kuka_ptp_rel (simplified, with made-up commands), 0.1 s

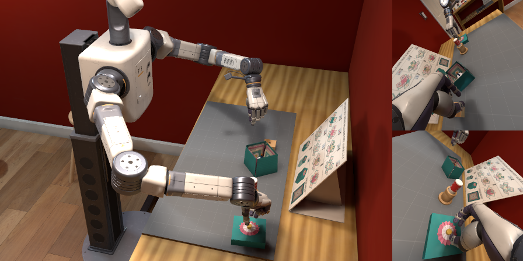R joints 67 56 -77 73 113 -61 -65, 593 -321 87, 0 0 -100, 35 94 0, 28, tips 15 25 125, 24 68 126, 6 68 125, -10 41 66, -21 39 59. L joints 48 51 -49 106 81 -68 -23, 520 176 141, 0 0 -100, -42 91 0, 4, tips 15 -33 124, 15 -61 126, 6 -44 74, -10 -40 66, -21 -39 59. Torso joints 716. Base. Camera 676 -1386 1123, -20 81 -55, 97 25 1

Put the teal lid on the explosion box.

R: PTP_REL {A1 -0.93, A2 -0.34, A3 0.08, A4 -0.42, A5 -0.05, A6 0.68, A7 -0.61}
R: GRIP(27.8)
L: GRIP(4.6)
